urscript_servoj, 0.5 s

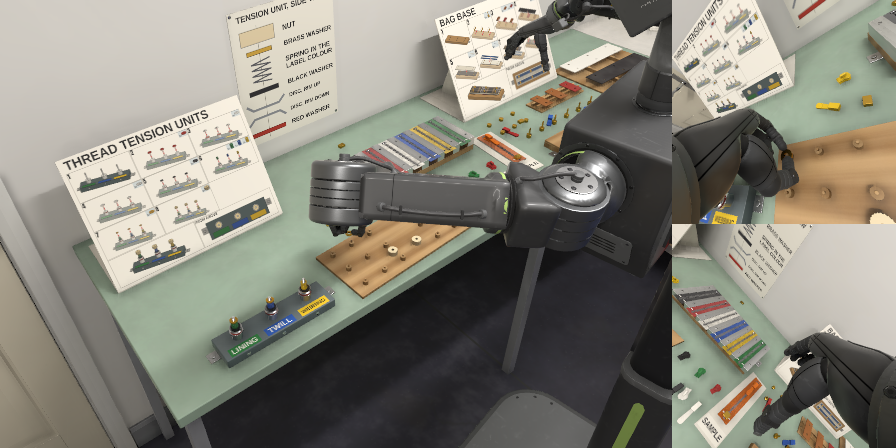R joints 34 91 -20 126 -103 70 -142, 442 -359 291, 0 0 -100, 100 0 0, 81, tips 13 -10 103, 18 89 104, 3 90 105, -11 90 102, -24 88 86. L joints 97 41 -129 112 39 -61 115, 517 184 70, 0 -7 -100, -94 -33 2, 4, tips 15 -26 91, 15 -49 92, 5 -37 55, -9 -35 50, -18 -34 45. Torso joints 780. Base. Camera -157 873 933, 54 -53 -65, -72 -69 -4
servoj([0.5888, 1.5902, -0.3518, 2.2004, -1.8023, 1.2299, -2.4739]) # right
rq_move(0) # right
set_thumb([0.013, -0.010, 0.103]) # right
set_index([0.018, 0.089, 0.104]) # right
set_middle([0.003, 0.090, 0.105]) # right
set_ring([-0.011, 0.090, 0.102]) # right
set_little([-0.024, 0.088, 0.086]) # right
servoj([1.6933, 0.7233, -2.2448, 1.9603, 0.6848, -1.0680, 2.0032]) # left
rq_move(241) # left
set_thumb([0.015, -0.026, 0.091]) # left
set_index([0.015, -0.049, 0.092]) # left
set_middle([0.005, -0.037, 0.055]) # left
set_ring([-0.009, -0.035, 0.050]) # left
set_little([-0.018, -0.034, 0.045]) # left
set_torso([0.780])
set_base([0.000, 0.000, 0.0000])

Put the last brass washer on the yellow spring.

servoj([0.5914, 1.5834, -0.3466, 2.1977, -1.8029, 1.2405, -2.4770]) # right
servoj([1.7331, 1.2371, -2.2102, 1.9605, 0.8634, -0.5972, 1.1109]) # left
rq_move(255) # left
set_thumb([0.015, -0.029, 0.089]) # left
set_index([0.016, -0.046, 0.090]) # left
set_torso([0.778])
set_base([0.000, 0.000, 0.0002])
